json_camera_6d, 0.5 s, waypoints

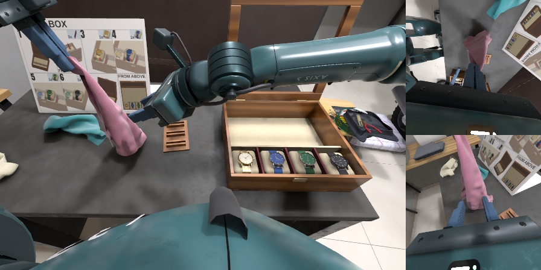R -131 -55 367, -81 19 55, 27 -73 63, 40. L -249 -132 312, 26 64 73, 1 -75 66, 2. Base. Head 6 49. Camera 428, 0 -66 -75
{"right": {"position": [-0.131, -0.055, 0.367], "rotation": [-0.519, -0.662, -0.542, 0.265, -0.727, 0.634], "gripper": 0.040}, "left": {"position": [-0.249, -0.132, 0.312], "rotation": [-0.967, 0.158, 0.202, 0.014, -0.754, 0.657], "gripper": 0.002}, "base": [0.000, 0.000, 0.000], "head": [0.100, 0.851]}

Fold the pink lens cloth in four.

{"right": {"position": [-0.130, -0.055, 0.367], "rotation": [-0.518, -0.662, -0.542, 0.265, -0.727, 0.634], "gripper": 0.040}, "left": {"position": [-0.248, -0.214, 0.215], "rotation": [-0.967, 0.155, 0.201, 0.016, -0.754, 0.656], "gripper": 0.000}, "base": [0.000, 0.000, 0.000], "head": [0.101, 0.851]}
